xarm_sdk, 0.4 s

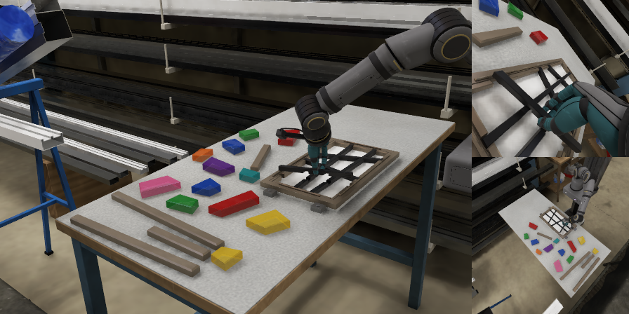R 469 235 51, 0 0 -100, 26 -96 0, 7, tips 13 27 104, 19 46 106, 3 47 105. Base. Camera -114 1218 575, 61 -69 -39, -76 -64 -4
arm.set_servo_cartesian([469.1, 234.9, 51.1, -179.9, 0.2, 15.3])
arm.set_gripper_position(76)
arm.move_thumb(13.4, 27.0, 104.3)
arm.move_index(18.5, 46.3, 106.0)
arm.move_middle(3.0, 47.3, 104.8)
base.move(0.0, 0.0, 0.0)

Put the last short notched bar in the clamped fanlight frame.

arm.set_servo_cartesian([469.5, 233.7, 32.0, -181.4, -1.7, 14.2])
arm.set_gripper_position(0)
arm.move_thumb(15.5, 41.0, 100.1)
arm.move_index(17.0, 36.2, 101.9)
arm.move_middle(3.7, 43.9, 103.3)
